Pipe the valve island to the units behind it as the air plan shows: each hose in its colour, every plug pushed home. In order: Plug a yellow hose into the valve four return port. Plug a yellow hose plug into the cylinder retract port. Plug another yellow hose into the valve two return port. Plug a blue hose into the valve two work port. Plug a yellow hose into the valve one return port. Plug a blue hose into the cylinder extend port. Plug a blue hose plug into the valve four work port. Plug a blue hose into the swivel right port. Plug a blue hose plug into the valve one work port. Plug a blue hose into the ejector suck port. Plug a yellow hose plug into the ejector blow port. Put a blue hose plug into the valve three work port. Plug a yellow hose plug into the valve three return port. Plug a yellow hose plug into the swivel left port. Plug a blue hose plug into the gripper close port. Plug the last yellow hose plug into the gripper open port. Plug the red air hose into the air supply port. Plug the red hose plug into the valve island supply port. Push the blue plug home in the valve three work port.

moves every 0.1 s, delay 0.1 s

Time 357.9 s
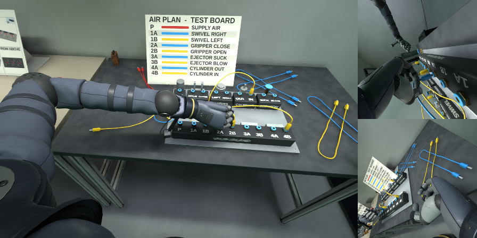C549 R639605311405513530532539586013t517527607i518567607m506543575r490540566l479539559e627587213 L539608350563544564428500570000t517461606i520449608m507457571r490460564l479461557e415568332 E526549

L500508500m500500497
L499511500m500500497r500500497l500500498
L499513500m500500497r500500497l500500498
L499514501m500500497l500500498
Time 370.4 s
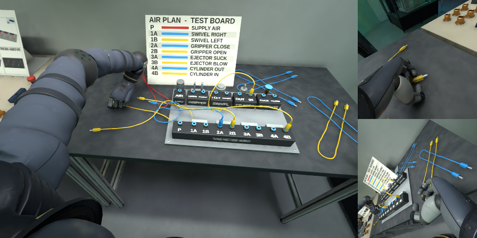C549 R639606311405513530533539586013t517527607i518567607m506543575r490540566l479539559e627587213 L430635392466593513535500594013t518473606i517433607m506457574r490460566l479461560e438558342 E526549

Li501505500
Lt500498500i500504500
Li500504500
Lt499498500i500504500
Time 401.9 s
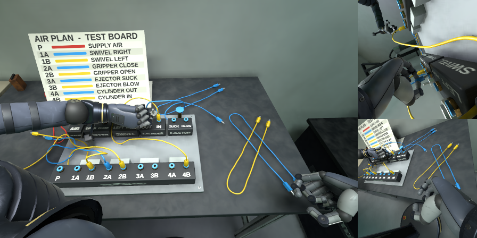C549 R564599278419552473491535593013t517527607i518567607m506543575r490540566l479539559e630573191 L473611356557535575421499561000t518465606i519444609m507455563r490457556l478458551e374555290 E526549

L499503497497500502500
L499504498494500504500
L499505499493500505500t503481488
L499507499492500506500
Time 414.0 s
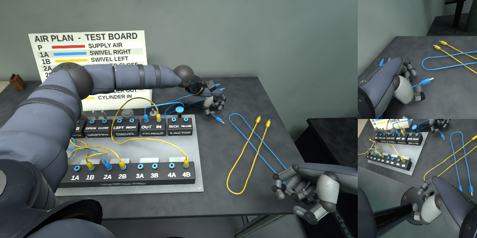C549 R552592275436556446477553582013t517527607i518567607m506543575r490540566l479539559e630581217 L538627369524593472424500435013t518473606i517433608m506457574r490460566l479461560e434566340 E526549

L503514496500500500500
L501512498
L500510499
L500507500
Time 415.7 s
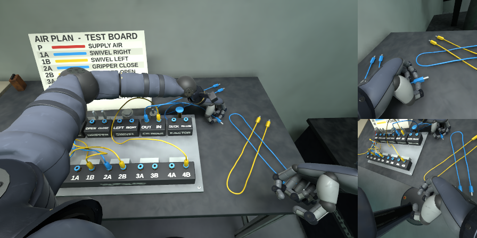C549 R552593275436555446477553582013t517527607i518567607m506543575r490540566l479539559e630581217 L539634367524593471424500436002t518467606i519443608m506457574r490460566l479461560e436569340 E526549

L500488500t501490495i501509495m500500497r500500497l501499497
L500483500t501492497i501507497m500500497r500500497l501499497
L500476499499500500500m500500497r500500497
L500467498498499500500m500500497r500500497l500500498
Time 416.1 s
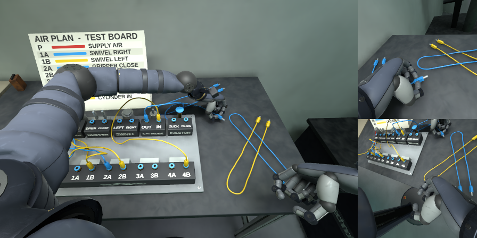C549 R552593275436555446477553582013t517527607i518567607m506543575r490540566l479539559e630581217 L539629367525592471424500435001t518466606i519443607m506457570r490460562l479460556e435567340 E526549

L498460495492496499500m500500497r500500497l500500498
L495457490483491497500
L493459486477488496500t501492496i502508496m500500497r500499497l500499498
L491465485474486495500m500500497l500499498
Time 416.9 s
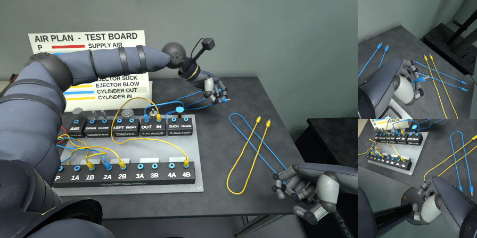C549 R552592275436555446477553582013t517527607i518567607m506543575r490540566l479539559e630581217 L535599356548561438445466424001t518466606i523444608m506456563r490459557l478458551e424559338 E526549

L489495487473486497500t502491495i497508495r500499499l500500499e482504492
L488497487473486498500t502493496i499507496
L488498486473487498500r500498499
L488497487473487499500r500499500
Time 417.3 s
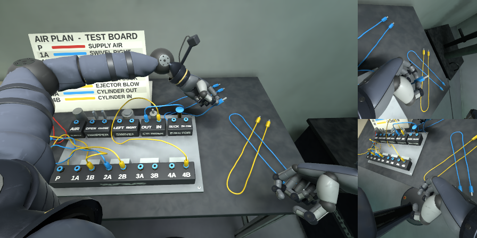C549 R552593275436555446477553582013t517527607i518567607m506543575r490540566l479539559e630581217 L531596350565532431459438433001t518466606i520444608m506455563r490458556l478458550e416561335 E526549

L488497487472487499500
L487497487472488499500
L487497488472489498500
L487497488471490498500
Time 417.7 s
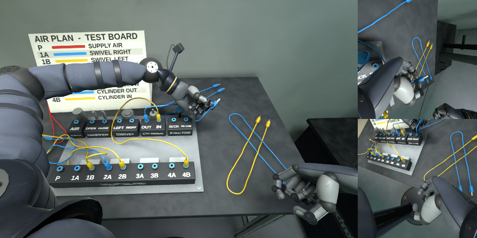C549 R552593275436555446477553582013t517527607i518567607m506543575r490540566l479539559e629581217 L526594344578503438468416457001t518466606i519444608m506455563r490457556l478458550e408563330 E526549

L487496488471490500500
L486496487472489502500
L485495485472489503500
L483495484472489502500t500491496i501509495
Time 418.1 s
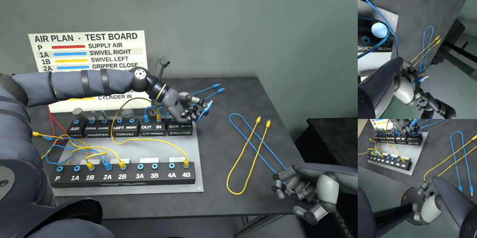C549 R552593275436555446477553582013t517527607i518567607m506543575r490540566l479539559e629581217 L521591340587480456474404491001t518466606i519444608m506455563r490457556l478458550e401564325 E526549

L484496484472490503500e481491485
L486496485472492506500
L487495486472494509500
L487495485473494511500
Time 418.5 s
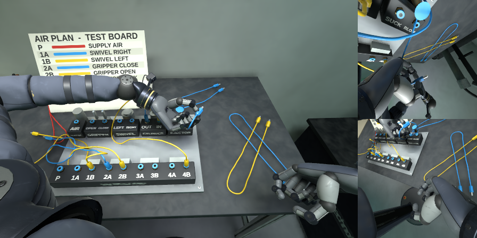C549 R552592275436555446477553582013t517527607i518567607m506543575r490540566l479539559e630581217 L515589334594473479479406528001t518465606i518444608m506455563r490457556l478458550e394560319 E526549

L487495484473494512500
L486496483472494511500
L486496483472494510500
L487495482472495511500
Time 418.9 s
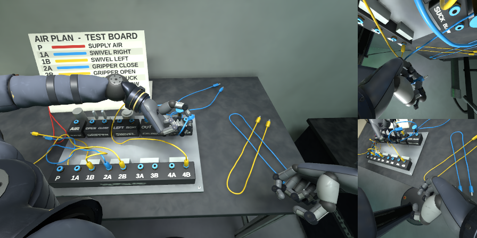C549 R552592275436555446477553582013t517527607i518567607m506543575r490540566l479539559e630581217 L509588328599484498489423563001t518465606i518444608m506455563r490457556l478458550e388557313 E526549

L487495481472495512500t501489495i502511494
L487496479472495512500t501487494i503513493
L487496479472496512500t501485492i503514491
L488496479472496512500t502483491i504516489
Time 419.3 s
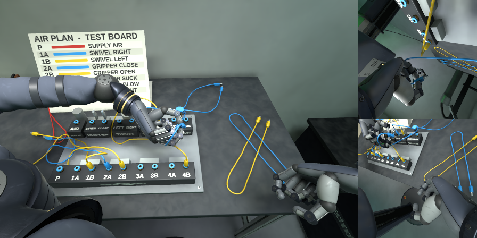C549 R552592275436555446477553582013t517527607i518567607m506543575r490540566l479539559e630581217 L503586320600503508494454588001t518465606i518444609m506455562r490457556l478458550e384555308 E526549

L489499479472497513500t501487493i503513492
L489506479473498514500t501491495i502510494
L491518482478499512500
L495533489486500507500
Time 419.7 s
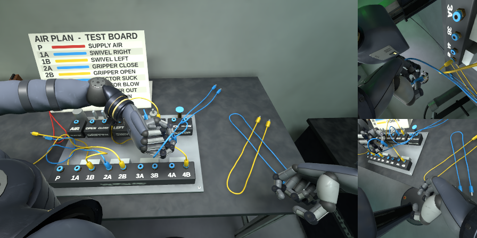C549 R552592275436555446477553582013t517527607i518567607m506543575r490540566l479539559e630581217 L498589311596526506496491600001t518465606i518444609m506455563r490457556l478458550e381554304 E526549

L498539496494500503500
L499536499498500501500
L499528500t501489494i503512493
L500519499t500490495i502511494
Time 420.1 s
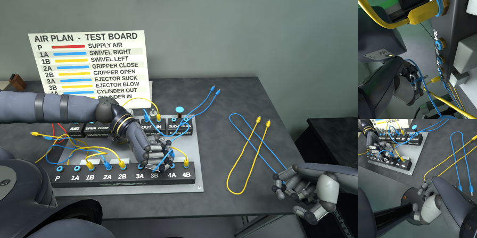C549 R552592275436556446477553582013t517527607i518567607m506543575r490540566l479539559e630581217 L497604309595530504496500600001t518465606i518444609m506455563r490457556l478458550e383556307 E526549

L500511500i502510494
L500505500
hold
hold
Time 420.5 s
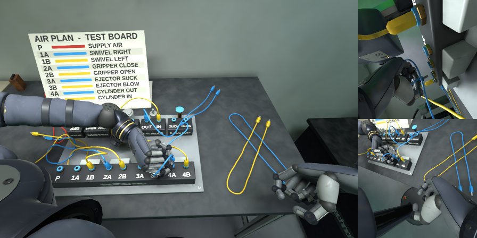C549 R552592275436556446477553582013t517527607i518567607m506543575r490540566l479539559e630581217 L497608309595530504496500600001t518465606i518444609m506455562r490457556l478458550e384558308 E526549

hold
L500502501501500501500
L499505503502500502500
L499506502
L499506501
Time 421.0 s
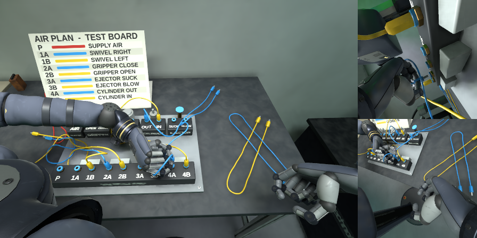C549 R552592275436556446477553582013t517527607i518567607m506543575r490540566l479539559e630581217 L497610310595532505496498600001t518465606i518444609m506455562r490457556l478458550e384558308 E526549

L499506500
L499505500
L499504500t501490495i502511493
L498503500t502488494i503513492
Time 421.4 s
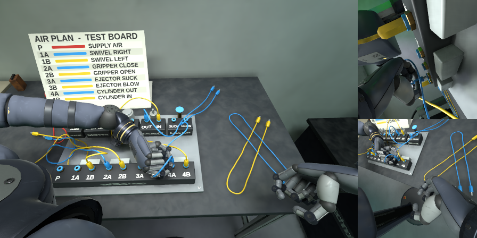C549 R552592275436556446477553582013t517527607i518567607m506543575r490540566l479539559e629581217 L497612310595532504496498600001t517465606i518444609m506455562r490457556l478458550e385559309 E526549

L498504500500500504500t502486493i503514491
L499505501500500507500t502484491i503516489e502496504
L499505501499500509500t503482490i504518488
L499506501499499509500t503481488i504520486
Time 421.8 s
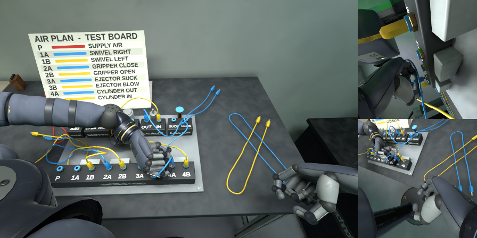C549 R552592275436556446477553582013t517527607i518567607m506543575r490540566l479539559e629581217 L496613310593538504496498600000t516465607i519443610m506455563r490457556l478458550e385558310 E526549

L499508502500499508500t504481488
L498510502500500507500
L498511502
L499511503
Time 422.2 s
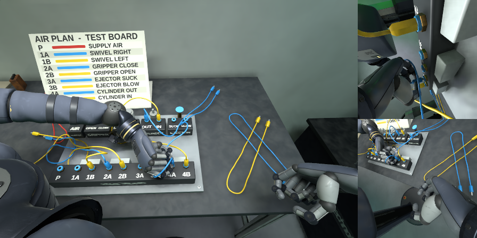C549 R552592275436556446477553582013t517527607i518567607m506543575r490540566l479539559e629581217 L496615310588547504496498600000t513464606i518443610m506455562r490457556l478458550e386558312 E526549

hold
L499508502
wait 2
L499503502
L499500502
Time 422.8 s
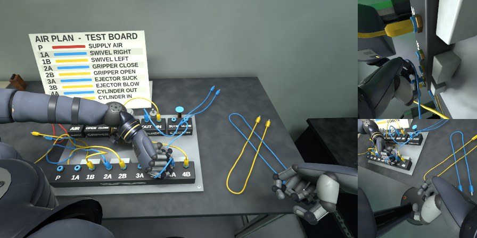C549 R552592275436556446477553582013t517527607i518567607m506543575r490540566l479539559e629581217 L496616310588547504496499600000t513464606i518443610m506455562r490457556l478458550e387558312 E526549

L499498502
L499497502
hold
hold
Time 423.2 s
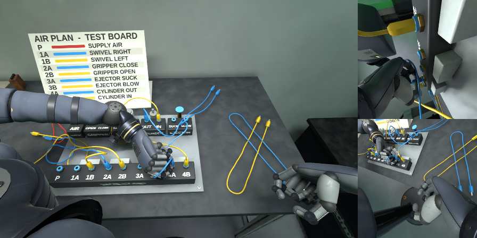C549 R552592275436555446477553582013t517527607i518567607m506543575r490540566l479539559e629581217 L496615310588548504496499600000t515464606i518443610m506455563r490457556l478458550e387558311 E526549

hold
L500500500500500500500
hold
hold
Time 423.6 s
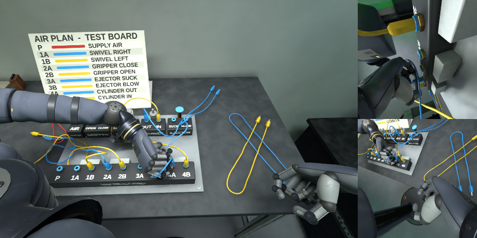C549 R552592275436556446477553582013t517527607i518567607m506543575r490540566l479539559e629581217 L496615310588547504496499600000t515464606i518443610m506455563r490457556l478458550e387558312 E526549

hold
Lt505482489i504519486m500500501l500500501
Lt504490495i502510491m500501504r500502502l501502502
Lt503502499i500497496m500502508r500502507l500501504
Lt502507501i499491498m500501507l501502508
Lt502509502i499491498r500501505
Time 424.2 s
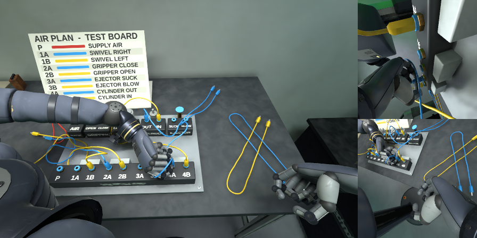C549 R552592275436555446477553582013t517527607i518567607m506543575r490540566l479539559e629581217 L497615310588547504496499600001t517465605i518441608m506457568r490459560l478460553e387558312 E526549

Lt500508502i499492500m500500502r500500504
Lt500503500m500500502r500500504
Lm500500503r500500505
L497498500r500500505
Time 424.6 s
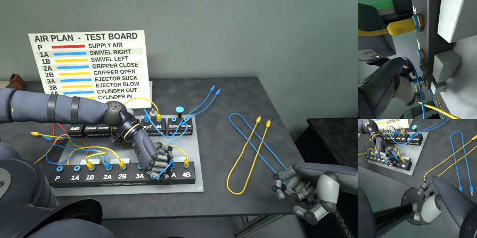C549 R552592275436555446477553582013t517527607i518567607m506543575r490540566l479539559e630581217 L496615310588548504496499600013t517473607i517432607m506457572r490460565l479461559e387558311 E526549

L490495500
L483491501i500499500r500499501
L476487501t500497499i500502500r500500498
L471485501t501494498i501505499m500500498r500500497l500500498
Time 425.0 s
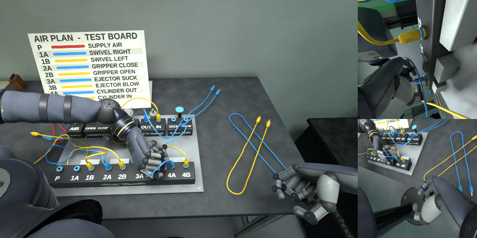C549 R552592275436555446477553582013t517527607i518567607m506543575r490540566l479539559e629581216 L491613311588548504496499600014t517473607i517431607m506457574r490460568l479461559e384556308 E526549

L470483502t501491497i501508497m500500497r500500497
L473484504t500503501i500500501m500499501r500500499l500500501
L477487503500500500500i499496502m500500503
L481490502i499493503
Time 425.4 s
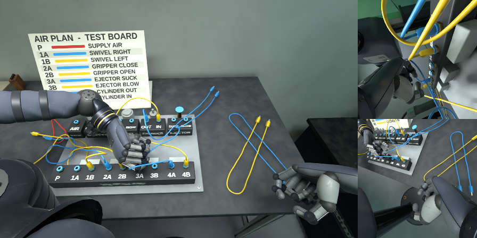C549 R552592275436555446477553582013t517527607i518567607m506543575r490540566l479539559e629581217 L480607313588548505495498600006t518469605i518438606m506457572r490460565l479461559e377553297 E526549

L484492500i499493501m500500502
L487494499m500499500
Li499494501
L495498499i499494501
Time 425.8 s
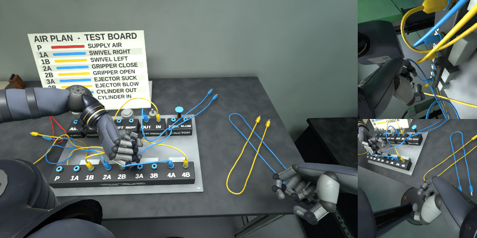C549 R552592275436555446477553582013t517527607i518567607m506543575r490540566l479539559e629581217 L475604313588548506495498600012t517473607i518435608m506457574r490460566l478461560e375551292 E526549

hold
hold
Li499496500
Li499497500
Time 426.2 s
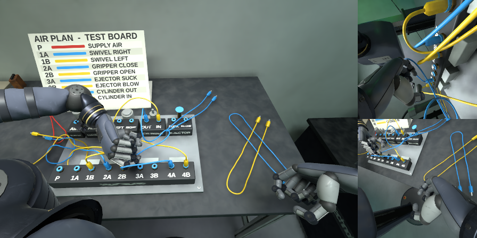C549 R552592275436555446477553582013t517527607i518567607m506543575r490540566l479539559e629581217 L475604313588548505495498600014t517473607i517432608m506456574r490460566l478461560e375551292 E526549

hold
hold
Li499498500
hold
L498499502500499501500i500499500
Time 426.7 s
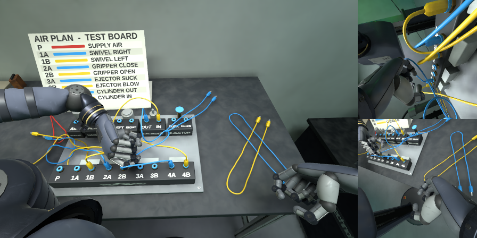C549 R552592275436555446477553582013t517527607i518567607m506543575r490540566l479539559e629581217 L475604313588548505495498600014t517473607i517432608m506456574r490460566l478461560e375551292 E526549

L497497507499495502500
L496495514499491503500
L496494521499487504500
L495492528498482505500i500500499
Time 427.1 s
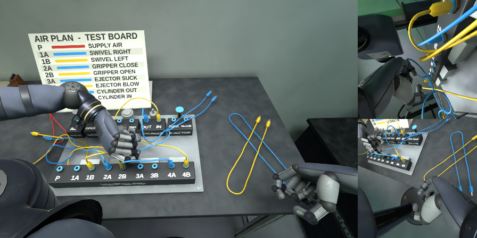C549 R552592275436555446477553582013t517527607i518567607m506543575r490540566l479539559e629581217 L474602318585551513485499599014t517473607i517432608m506456574r490460566l478461560e374550290 E526549

L494491532497478506500
L494491532497476506500i500502500e496501489
L494492530497477506500
L494493527497479505500
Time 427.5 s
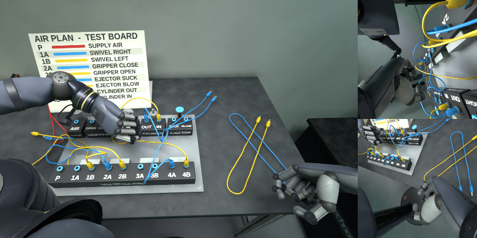C549 R552592275436555446477553582013t517527607i518567607m506543575r490540566l479539559e630581217 L471599332572559537455500589014t517473607i517432608m506456574r490460566l478461560e373550286 E526549

L494494523497482504500
L496495519498485503500
L497496515498487503500
L497497511498490502500
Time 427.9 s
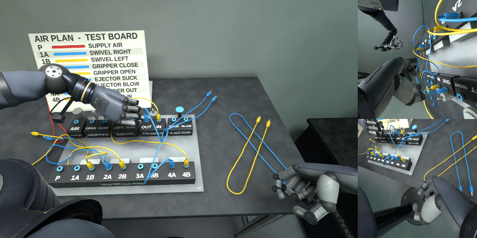C549 R552592275436555446477553582013t517527607i518567607m506543575r490540566l479539559e630581217 L468597342557565550434500575014t517473607i517433608m506456574r490460566l478461560e372549284 E526549

L498498508499493502500
L499499505
L500500501500499500500
L500500500
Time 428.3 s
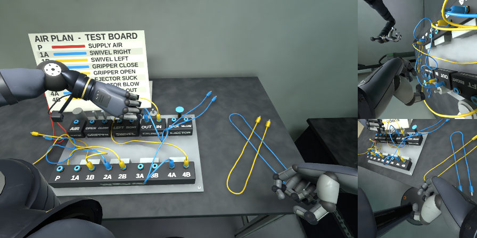C549 R552592275436556446477553582013t517527607i518567607m506543575r490540566l479539559e630581217 L467596346551567554427500569014t517473607i517433608m506456574r490460566l478461560e372548284 E526549

hold
hold
R500500500502500501500 L500495500
R501500501505500503500 L500487500
R503501502509499505500 L502477502502502502500
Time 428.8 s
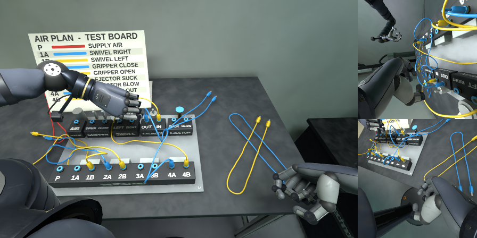C549 R552592275436556447477552582013t517527607i518567607m506543575r490540566l479539559e630581216 L467596345551567554427500569014t517473607i517433608m506456574r490460566l478461560e372548283 E526549

R504503503513499506500 L505470505504505504500
R505506505516498509500 L510470511508511507500
R506509507519497512500 L515477517514516510500
R508511509521497513500 L518487521517520512500
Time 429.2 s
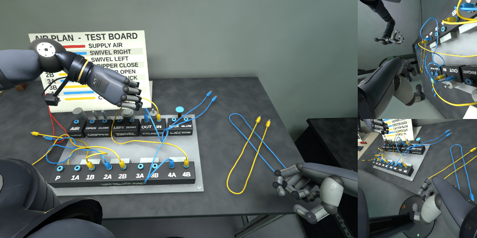C549 R553594277432558456471534589013t517527607i518567607m506543575r490540566l479539559e629583208 L469584348552566554434491574014t517473607i517433608m506456574r490460566l478461560e374549288 E526549

R509511510521497514500 L520495522517521513500
R508511509520496513500 L520503521516522513500
R506511507518496512500 L521509520516522513500
R505511506515497510500 L521512519516522513500
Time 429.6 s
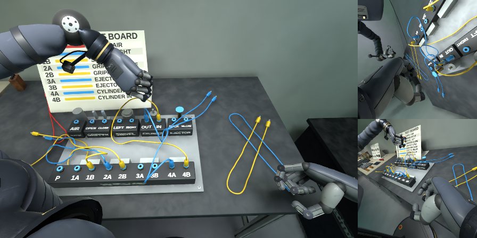C549 R556598281422555469463499593013t517527607i518567607m506543575r490540566l479539559e626588199 L478581357557563553463462585014t517473607i517433608m506456574r490460566l478461560e383551306 E526549

R504512505511497508500 L521512518516523513500e529501534
R503513504508497506500 L521512518515523514500
R502512503506498505500 L522512518515523514500
R501508501 L522513517514523514500
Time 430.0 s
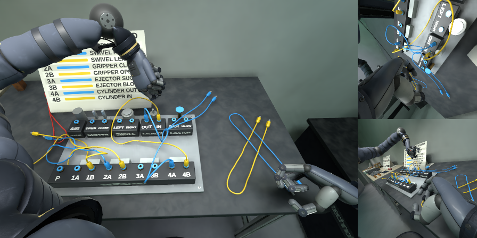C549 R558603284417550475460478589013t517527607i518567607m506543575r490540566l479539559e621596197 L487587365562563547502439579014t517473607i517433608m506456574r490460566l478461560e395553321 E526549

R500503500501500501500 L522512516513524514500
L523512515513524514500
R500500500 L523512515513523514500
L523513515512523515500
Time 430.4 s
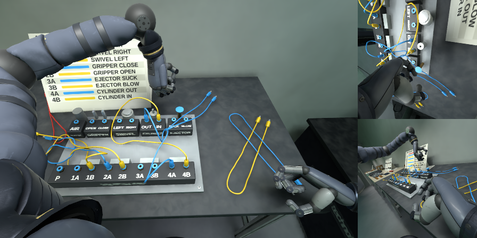C549 R558605284416548476460474588013t517527607i518567607m506543575r490540566l479539559e619599197 L497592372564567537541429557014t517473607i517433608m506456574r490460566l478461560e410553332 E526549

L524513515512524515500e537494517
L524513514512523515500
L524512513512523516500
L524512512512523517500
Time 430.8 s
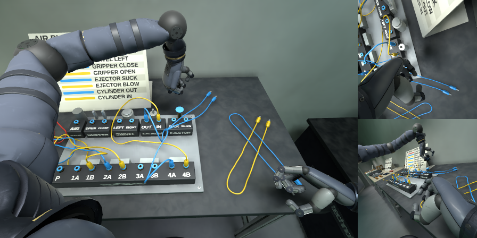C549 R558605284416548476460474588013t517527607i518567607m506543575r490540566l479539559e619599197 L507598378559576527572435525014t517473607i517433608m506456574r490460566l478461560e426551339 E526549

L525513512512522517500
L525514511511522517500
L526514510511522518500
L526514509512521518500
